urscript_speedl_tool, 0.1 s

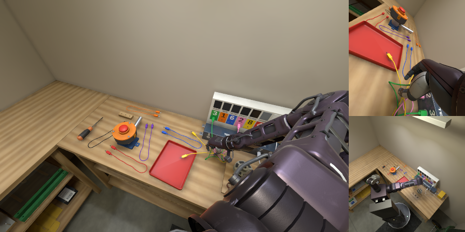R 192 637 367, 0 100 -1, -69 1 72, 14, tips 13 21 104, 13 58 105, 6 37 63, -8 34 55, -18 33 50. Base. Head -37 46. Camera 728, 1 72 69, 100 -1 0

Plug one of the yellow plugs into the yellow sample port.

speedl(in_tool([0.078, 0.127, 0.065, -0.08, 0.55, 0.76]), a=5)
rq_move(211)
set_thumb([0.000, 0.000, 0.000])
set_index([0.000, 0.000, 0.000])
set_middle([0.000, 0.000, 0.000])
set_ring([0.000, 0.000, 0.000])
set_little([0.000, 0.000, 0.000])
set_base([0.000, 0.000, 0.00])
set_head([0.00, 0.00])
